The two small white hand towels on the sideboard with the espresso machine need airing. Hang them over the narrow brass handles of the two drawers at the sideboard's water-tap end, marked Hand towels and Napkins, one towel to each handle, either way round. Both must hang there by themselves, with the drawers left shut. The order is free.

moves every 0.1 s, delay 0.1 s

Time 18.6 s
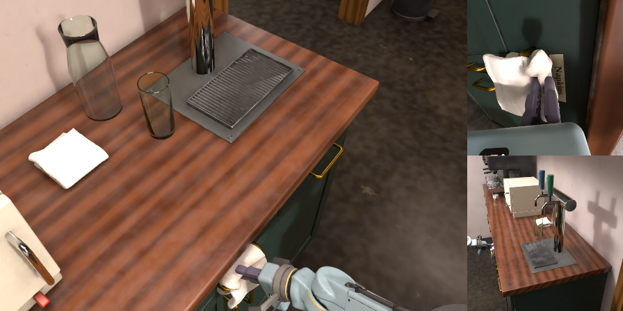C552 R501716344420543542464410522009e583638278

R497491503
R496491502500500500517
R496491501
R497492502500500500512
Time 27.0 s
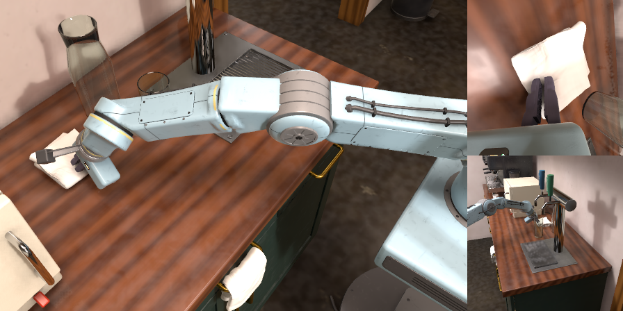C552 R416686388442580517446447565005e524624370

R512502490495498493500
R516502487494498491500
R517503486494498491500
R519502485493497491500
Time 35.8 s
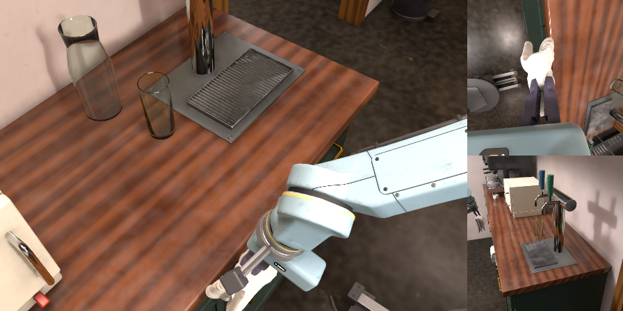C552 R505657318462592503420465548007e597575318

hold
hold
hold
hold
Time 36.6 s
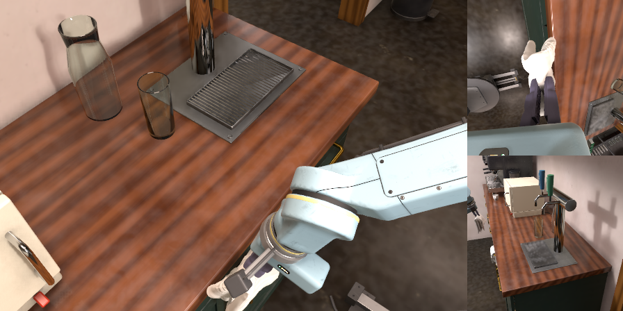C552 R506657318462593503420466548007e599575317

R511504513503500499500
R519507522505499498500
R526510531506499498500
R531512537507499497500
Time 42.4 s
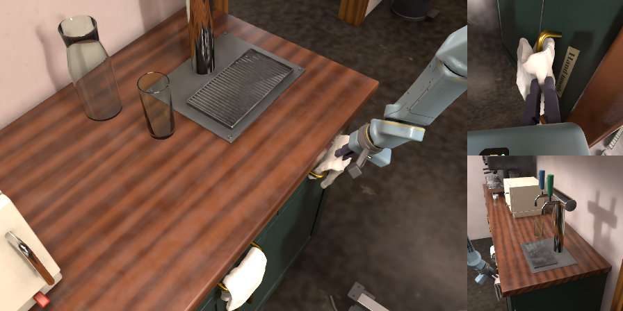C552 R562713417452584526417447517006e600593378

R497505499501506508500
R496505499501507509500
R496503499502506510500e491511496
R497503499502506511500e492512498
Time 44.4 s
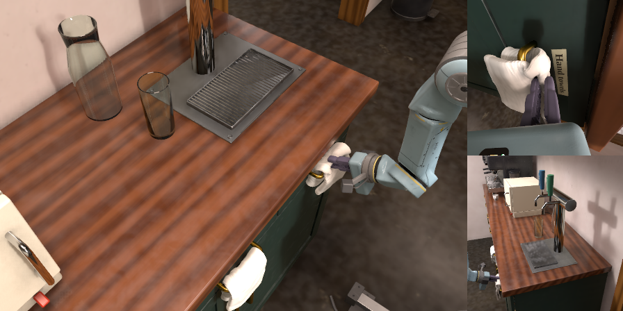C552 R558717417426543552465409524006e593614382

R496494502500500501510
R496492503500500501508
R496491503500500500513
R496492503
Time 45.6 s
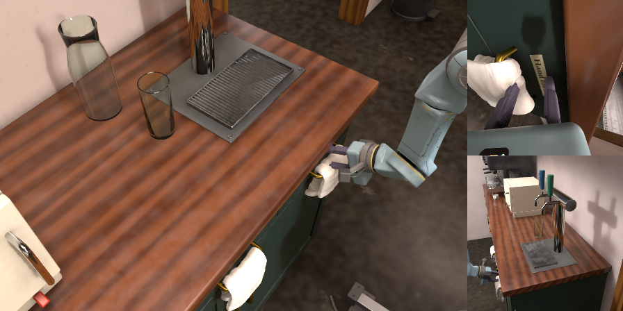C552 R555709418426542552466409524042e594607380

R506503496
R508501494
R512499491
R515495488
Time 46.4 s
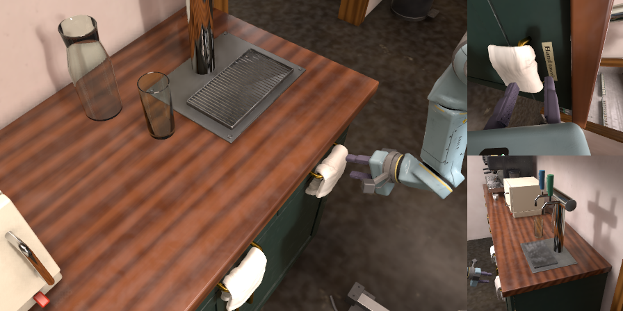C552 R568707409426542552465409524042e596605381

R516494488
R507498494
R502499498
hold
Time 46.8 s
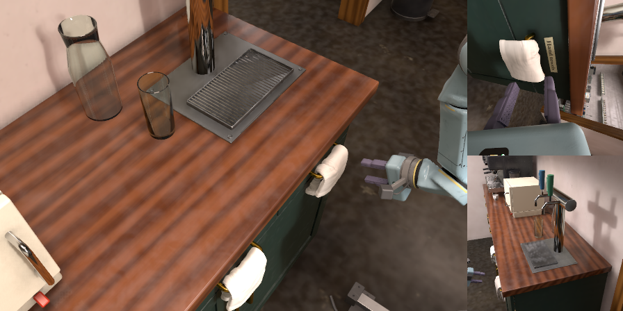C552 R573704404426542552466409524042e597603382

hold
hold
hold
hold
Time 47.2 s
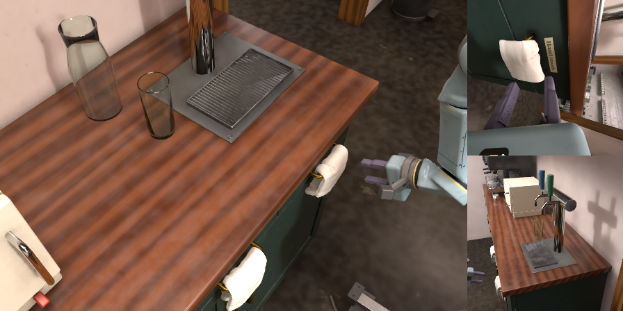C552 R573704404426542552466409524042e597603382

hold
hold
hold
hold
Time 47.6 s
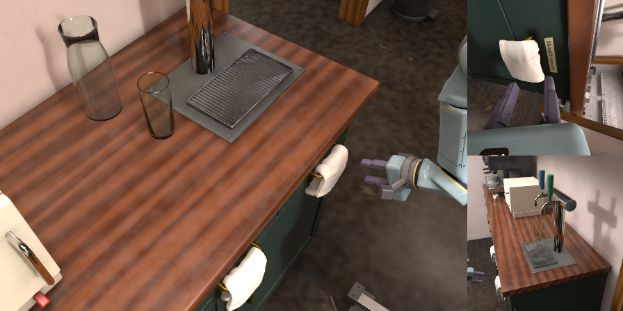C552 R573704404426542552466409524042e597603382

hold
hold
hold
hold
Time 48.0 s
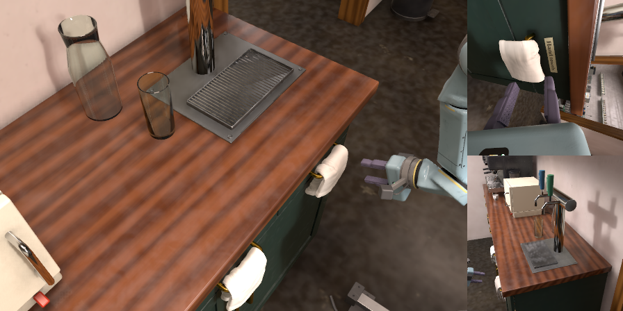C552 R573704404426542552466409524042e597603382

hold
hold
hold
hold
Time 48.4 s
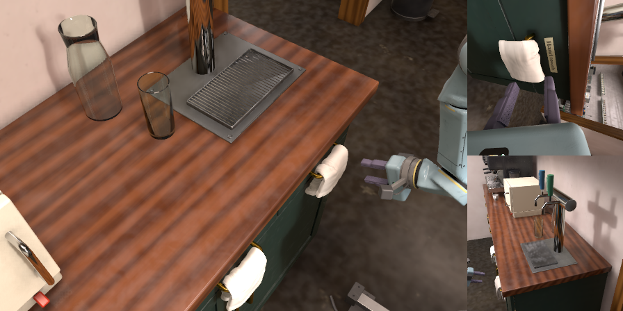C552 R573704404426542552466409524042e597603382

hold
hold
hold
hold
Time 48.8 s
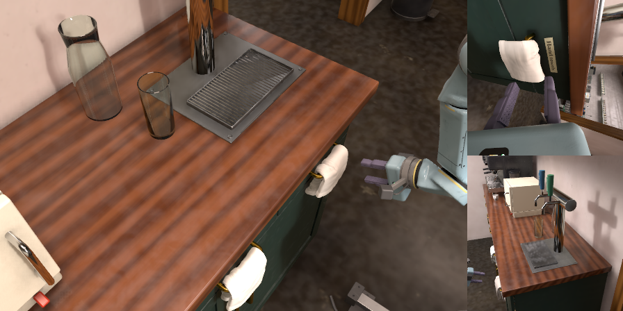C552 R573704404426542552466409524042e597603382

done
